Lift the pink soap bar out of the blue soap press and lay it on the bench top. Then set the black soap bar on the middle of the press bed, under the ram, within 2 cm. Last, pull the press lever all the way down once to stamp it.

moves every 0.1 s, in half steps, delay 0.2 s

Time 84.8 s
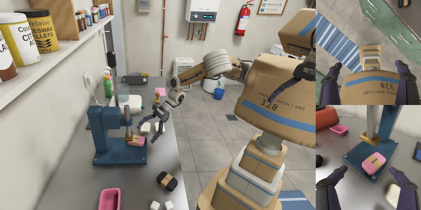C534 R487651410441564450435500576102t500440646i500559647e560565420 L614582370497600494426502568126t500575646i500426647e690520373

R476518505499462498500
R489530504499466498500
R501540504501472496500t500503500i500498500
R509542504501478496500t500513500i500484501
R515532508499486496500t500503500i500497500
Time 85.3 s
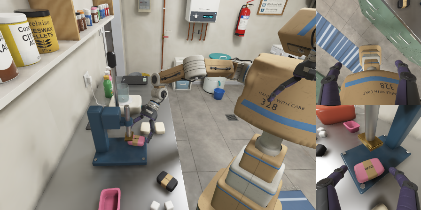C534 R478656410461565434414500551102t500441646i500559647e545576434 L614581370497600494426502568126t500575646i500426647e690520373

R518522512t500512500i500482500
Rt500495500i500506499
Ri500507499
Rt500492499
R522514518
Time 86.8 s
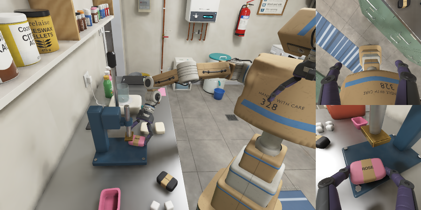C534 R478660408469564430409500541072t500453646i500542646e543580438 L614581370497600494426502568126t500575646i500426647e690520373

R527484517t500539490
R544478513501504494500
R563480511501502496500t500537491e495494513
R565488511e493488519 L515510499
R557498512e491494522
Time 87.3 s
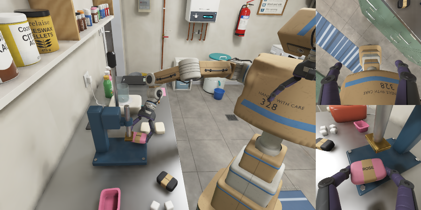C534 R483653408468563429408499540071t500455646i500543646e546574435 L614581370497600494426502568126t500575646i500426647e690520373

R542504512e483510527
Re479524528
hold
R515504506
R518504504500500498500
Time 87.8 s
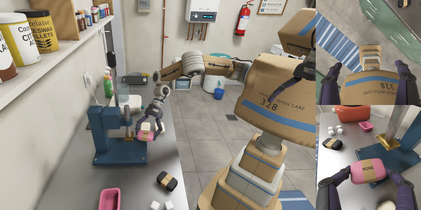C534 R489653409469564430409500541071t500455646i500543646e547569435 L614582370497600494426502568126t500575646i500426647e690520373

R533504491
R551504475500500500500e499514494
R571506460e507502487
R581506452e513502479
R579514453e513516472
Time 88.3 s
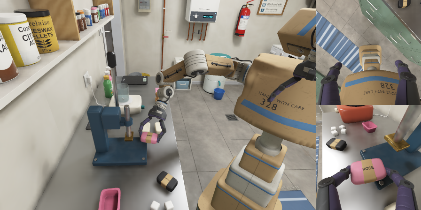C534 R497653404468564430409500541071t500455646i500543646e551566430 L614582370497600494426502568126t500575646i500426647e690520373

R570524457e510536467
R550538471e497554477
R526544488
R513544497
R508540502t500532494i500456487
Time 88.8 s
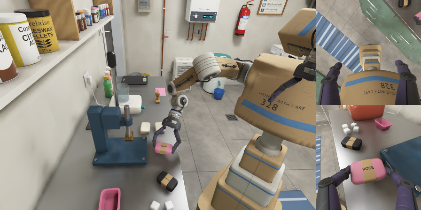C534 R511661394468564430409500541071t500455646i500543646e557570421 L615582370498600494426502568126t500575646i500426647e690520373

R508526502t500514499i500480498
Rt500499500i500501500
Rt500497500i500502500
Rt500495500i500503500 L509508498
Rt500492500i500508500
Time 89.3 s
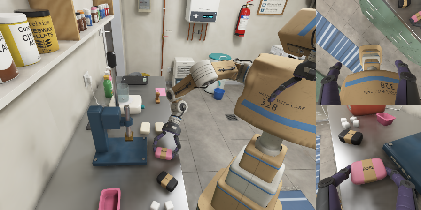C534 R511667394468564430409500541077t500452646i500546646e556575421 L615582370497600494426502568126t500575646i500426647e690520373

Rt500495500i500509500
Ri500505500
Ri500501500
hold
hold
hold
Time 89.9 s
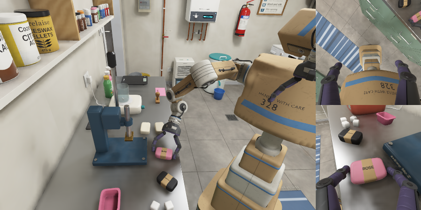C534 R511667394469564430409500541090t500446646i500553647e556575420 L614582370497600494426502568126t500575646i500426647e690520373

hold
hold
R507500504
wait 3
R509476506t500494500i500506500
R513450507
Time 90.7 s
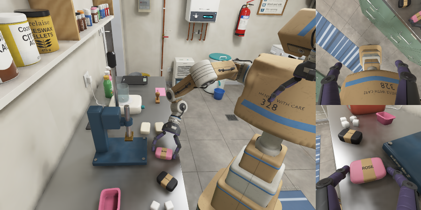C534 R511667395469564430409500541090t500446646i500553647e556575421 L614582370497600494426502568126t500575646i500426647e690520373

R517434496498498501500
R518434478495494503500
R519456445491490504500e499494504
R522482417487486503500
R520496406485486505500
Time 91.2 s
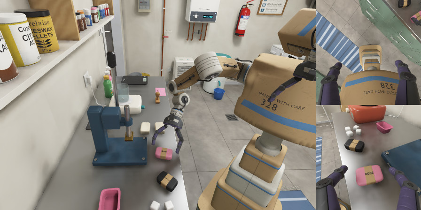C534 R513653392469562428408499539102t500440646i500559647e562564419 L615582370497600494426502568126t500575646i500426647e690520373

R519498410486488505500e496548483
R518498426489490504500e496552483
R517498445491492502500
R515500473
R510500492498498501500
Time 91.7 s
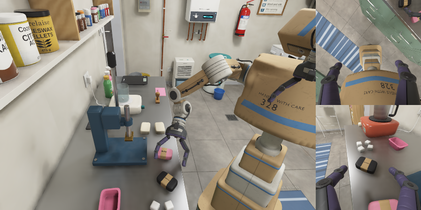C534 R516651369476553419404500528102t500440646i500559647e568569412 L614582370497600494426502568126t500575646i500426647e690520373

hold
hold
R500520490496508501500e477546503
R497540479489514502500e485570492
R496550472487516503500e493582488
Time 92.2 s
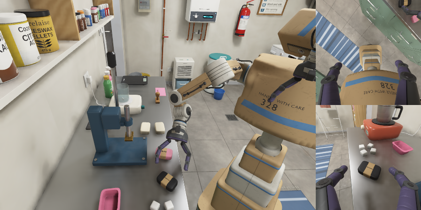C534 R516652366476551418404500528102t500440646i500559647e569571410 L615582370498600494426502568126t500575646i500426647e690520373

R496554472488516505500t500503500i500499500e490576491
R499546479491514504500i500497500
R501536486493510504500
R503522495e470540513
Re475532510
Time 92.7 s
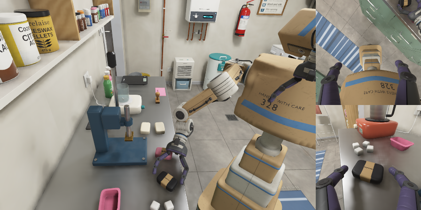C534 R513665360464543417408501540098t500443646i500557647e572583406 L615582370497600494426502568126t500575646i500426647e690520373

R506500499500502500500
hold
hold
Rt500504500i500494500
Rt500510500i500488500
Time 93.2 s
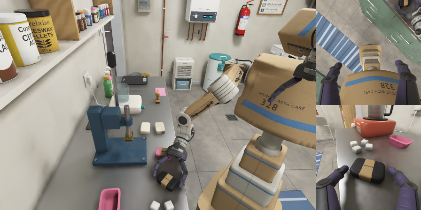C534 R513666359462542417409500541097t500443646i500556647e573584405 L615582370498600494426502568126t500575646i500426647e690520373

Rt500510500i500488500
Rt500508500i500488500
Rt500499501i500495500
Rt500506500i500482498
Rt500521498i500464492
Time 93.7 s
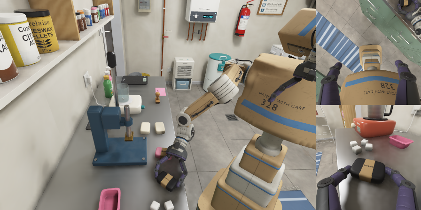C534 R513666359462542417409500541076t500452646i500545647e573584405 L615582370498600494426502568126t500575646i500426647e690520373

Rt500535494i500452484
R506496499
R506484499500496500500t500540491i500449481
R506468499500490500500
R508454502500486500500t500539491
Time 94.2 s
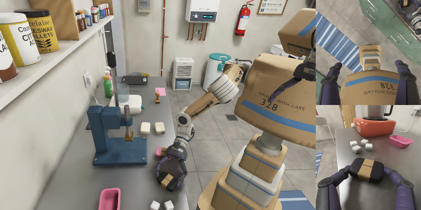C534 R513666359463542417409500541072t500452646i500541646e573584405 L615582370498600494426502568126t500575646i500426647e690520373

R508446502498484500500
R508452500498484500500t500537492e449508531
R508464502498488500500
R508480502498492500500
hold
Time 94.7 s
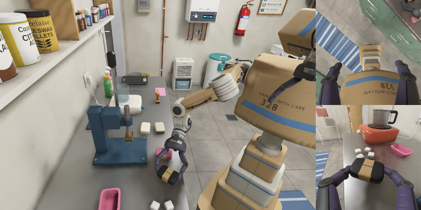C534 R513654359473542414405500530072t500453646i500541646e572581406 L615582370498600494426502568126t500575646i500426647e690520373

hold
R508498502500500500500
hold
hold
R496502526500510500500
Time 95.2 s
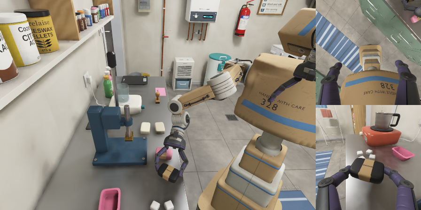C534 R513652359474542413404500528072t500453646i500541646e572581406 L614582370497600494426502568126t500575646i500426647e690520373

R481502553500520500500
R472502575498528500500
R465504586499534498500e453506532
R464504592500536498500e455500532
R461502595500536500500e455502534
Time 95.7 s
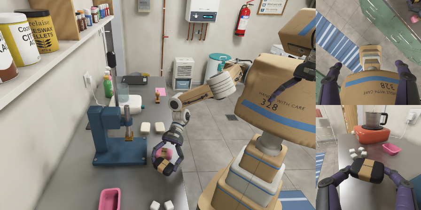C534 R507653371460542418410500544072t500453646i500541646e569580408 L615582370498600494426502568126t500575646i500426647e690520373

R458504589500536500500
R452506581500536500500e467500527
R440508564502538500500e471498520
R430510545502538500500e468500523
R423506521500536500500e468512523
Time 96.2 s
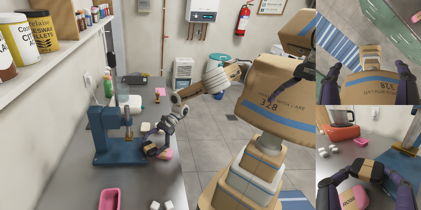C534 R491655395435542437430501572072t500453646i500541646e566577411 L614582370497600494426502568126t500575646i500426647e690520373

R423508504500532500500e470540515
R447518498500524502500e473564508
R476526498500516502500e478568507
R494516499
hold
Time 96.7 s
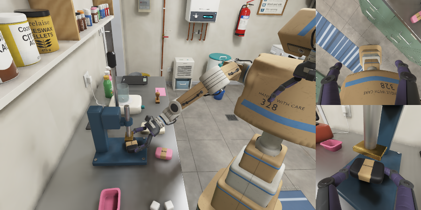C534 R472659399422542455451501587072t500453646i500541646e565581411 L614582370497600494426502568126t500575646i500426647e690520373

hold
hold
R504502499t500529495i500459488
Rt500510500i500485499
Rt500499500i500501500
Rt500497500i500503500
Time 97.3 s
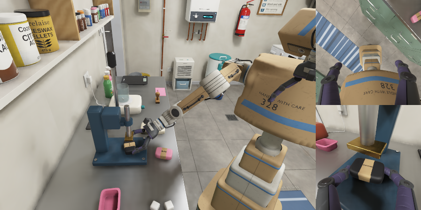C534 R471660399420542457452500588074t500452646i500543647e566581410 L615582370497600494426502568126t500575646i500426647e690520373

R504502499t500495500i500504500
Rt500489500i500513500
Rt500493500
Rt500498500i500507500
Rt500502500
hold
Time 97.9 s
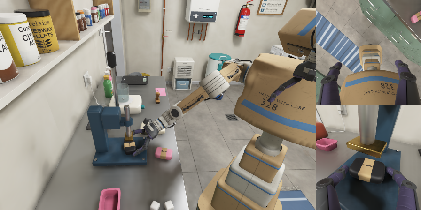C534 R471661399420542457452501588097t500442646i500555647e566582410 L614582370497600494426502568126t500575646i500426647e690520373

hold
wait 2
R528490511500498500500e492532500
R550476524500496500500e506524491
R564462532500492502500e508512494
R566452534500492502500t500506500i500494500e502502499 Le438524520
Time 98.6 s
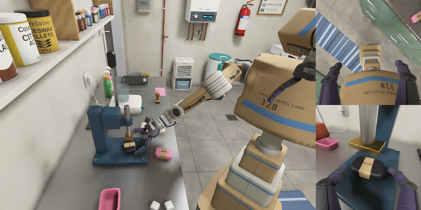C534 R476658402421543455451500587095t500444646i500556647e570581407 L614582370497600494426502568126t500575646i500426647e690520373

R548432530499496504500t500512500i500488500e494486507
R525414524497500505500i500488500e481468520
R506400516497504505500t500507500i500488500e473450528
R499394514497504505500t500504500i500488500e471442536
R495394511496504507500t500504500i500488500e475448535
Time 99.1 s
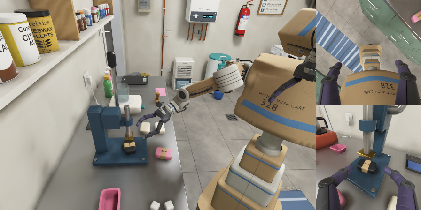C534 R485638410420539454449499586070t500456646i500543647e576569407 L615582370498600494426503568126t500575646i500426647e690520373

R493394513494504507500t500506500i500495500e475442543
R493394513495504505500t500507500i500499500e475434552
R492396515497504505500t500509499i500487497e480432557
R493396513496504507500t500504500i500497500e486448548
R493394513496506507500t500505499i500493499e493462539
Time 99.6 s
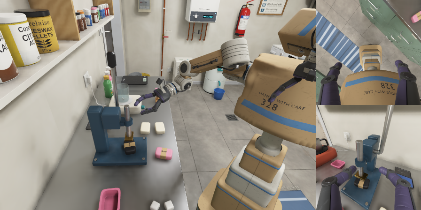C534 R482610413416533456454500589049t500465646i500531646e582547416 L615582370498600494426502568126t500575646i500426647e690520373

R493396511497506505500t500501500i500504501e491462545
R493396511497504505500e485466544
R493396513498504508500t500500501e482480533
R491400510498506508500e476490523
R481408504497506505500
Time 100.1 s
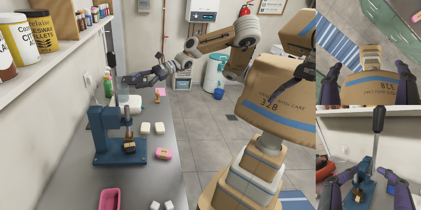C534 R478581417412526460458500591045t500468646i500530646e592533425 L615582370498600494426502568126t500575646i500426647e690520373

R466418496497504505500
R452442486499504504500
R439462479499502504500
R439482473
R441496471t500504500i500496500 L508504500
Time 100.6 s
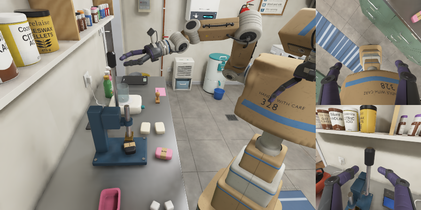C534 R465561415410522463462500592045t500469646i500531646e590532428 L615582370498600494426502568126t500575646i500426647e689520373

R449502473t500509498i500488497
R463504481t500503500i500497500
R484504488t500511497i500485496
Rt500498501i500504502
R507502498t500496501
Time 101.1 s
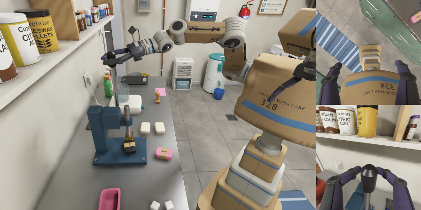C534 R451561409410521463462500593029t500476645i500522645e579537428 L614582370497600494426502568126t500575646i500426647e690520373

Rt500503501i500499502
Rt500511500i500489500
Rt500512500i500488500
Rt500503499i500493498
Rt500513495i500479491
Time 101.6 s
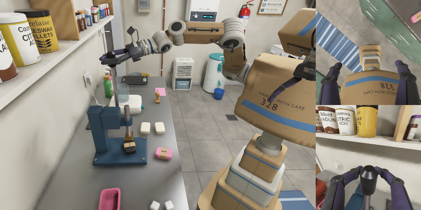C534 R451561409409521463462500592014t500485646i500516647e578537428 L614582370497600494426502568126t500575646i500426647e690520373

Rt500505498i500492497
Rt500513495i500482492
Rt500514493i500481490
Rt500508497i500489495
Rt500494503i500509504
Rt500493503i500510504
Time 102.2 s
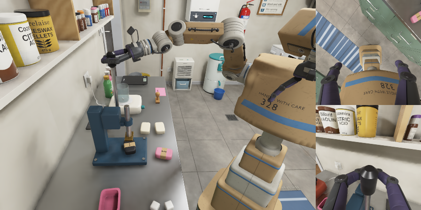C534 R451561409410521463462500592000t500492643i500503643e578537428 L614582370497600494426502568126t500575646i500426647e690520373

hold
Rt500498501
R513500497502500499500t500501500i500501501
R531498499504500491500
R553494502506500483500i500499500
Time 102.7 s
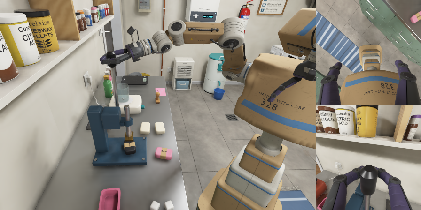C534 R452561409410521463462500593010t500486646i500513647e579537428 L614582370497600494426502568126t500575646i500426647e690520373

R575496504510500474500t500501500
R592500503514500468500
R596508502515500464500
R596516504515498464500i500498499e483488527
R592528503515498464500e477490525
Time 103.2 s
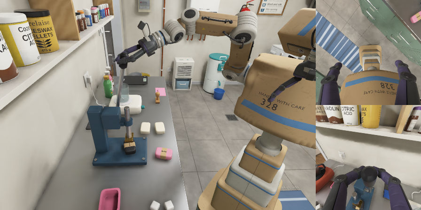C534 R470561411417545467463500593010t500487646i500513647e592531428 L615582370497600494426502568126t500575646i500426647e690520373

R587534504515500464500
R583542505515500462500i500498499
R577548504515500462500i500498499e450498521
R571554503515500462500t500502499e443498521
R565558503515500464500e432504517
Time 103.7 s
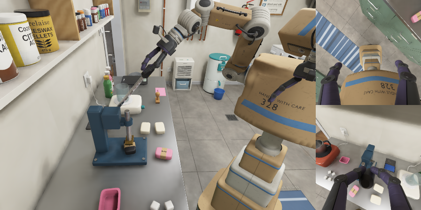C534 R493572413437573475462500593009t500487646i500512647e601528430 L615582370498600494426502568126t500575646i500426647e689520373

R559564502515498464500e423508512
R553570500515498464500
R545572501515500464500i500498500
R539574501514500466500t500499500
R531564501511500472500
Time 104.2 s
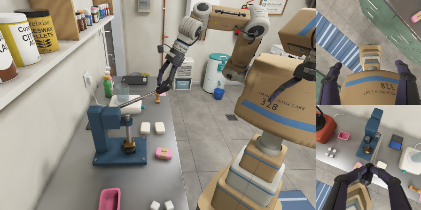C534 R507590414464592486462499593007t500488646i500512646e597529430 L615582370498600494426502568126t500575646i500426647e689520373

R523550499507498479500
R515530499505498489500
hold
R511510498500500498500
Ri500495498
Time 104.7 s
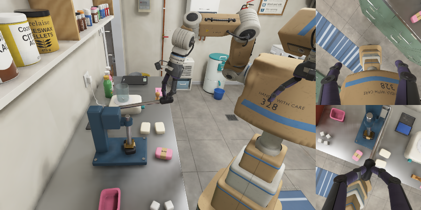C534 R510599414478597492462499593011t500487646i500514647e591530430 L615582370497600494426502568126t500575646i500426647e690520373

R509506498t500505498i500489496
R504488499496498507500
R497466497492498517500
R486442497490500526500i500491497
R479428495486500534500
